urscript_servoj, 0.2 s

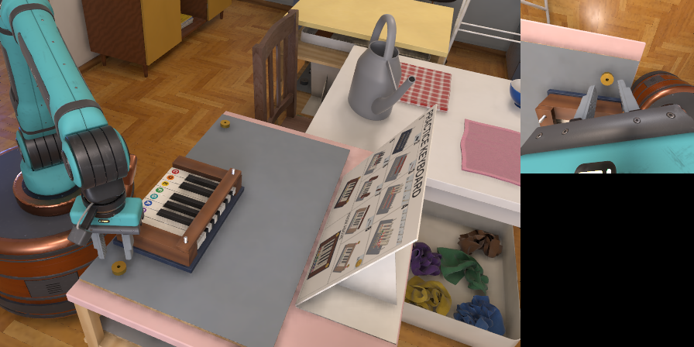R joints 28 14 93 0 73 -148, 704 -342 68, 0 0 -100, -87 -49 0, 38. Camera 1153 -714 731, -32 70 -64, 88 47 8
servoj([0.4891, 0.2416, 1.6150, 0.0008, 1.2806, -2.5764])
rq_move(167)

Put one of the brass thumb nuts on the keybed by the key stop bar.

servoj([0.4881, 0.2430, 1.6176, -0.0008, 1.2773, -2.5730])
